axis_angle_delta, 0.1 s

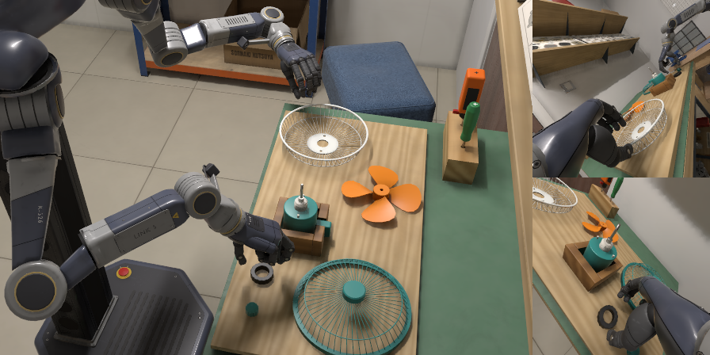R 456 -147 74, 0 0 -100, 94 34 0, 59, tips 14 10 124, 23 84 125, 6 84 125, -10 40 66, -22 39 60. L 437 392 93, 40 -51 -76, -47 60 -64, 32, tips 15 -23 124, 21 -70 125, 4 -71 125, -12 -71 122, -27 -73 109. Base. Camera 642 -917 1052, -16 70 -69, 98 22 0

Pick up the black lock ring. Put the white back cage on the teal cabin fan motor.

right position: 0.0 0.0 -0.3; gripper: 6.0; thumb: 0.0 0.0 0.0; index: 0.0 0.0 0.0; middle: 0.0 0.0 0.0; ring: 0.0 0.0 0.0; little: 0.1 0.0 -0.1
left position: 0.1 -0.1 -0.4; gripper: 3.2; thumb: 0.0 0.0 0.0; index: 0.0 0.0 0.0; middle: 0.0 0.0 0.0; ring: 0.0 0.0 0.0; little: 0.0 0.0 0.0
base: 0.0 0.0 0.0
